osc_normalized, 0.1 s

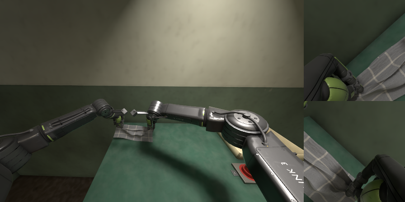R 610 38 879, 0 3 -100, 99 17 1, 0, tips 11 53 117, 20 39 121, 4 62 124, -12 47 121, -28 87 110. L 617 221 878, 0 -2 -100, -99 14 0, 0, tips 12 -53 120, 21 -45 124, 3 -61 125, -13 -49 121, -28 -51 109. Base. Camera 115 5 1305, 90 3 -44, 4 -100 0

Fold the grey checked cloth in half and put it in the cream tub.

[0.003, 0.000, 0.057, -0.001, 0.001, 0.007, 1.00, 0.000, 0.000, 0.000, 0.000, 0.000, 0.000, 0.000, 0.000, 0.000, 0.000, 0.000, 0.000, 0.000, 0.000, 0.000, -0.002, 0.000, 0.056, 0.000, 0.000, 0.000, 1.00, 0.000, 0.000, 0.000, 0.000, 0.000, 0.000, 0.000, 0.000, 0.000, 0.000, 0.000, 0.000, 0.000, 0.000, 0.000, 0.000, 0.000, 0.000]
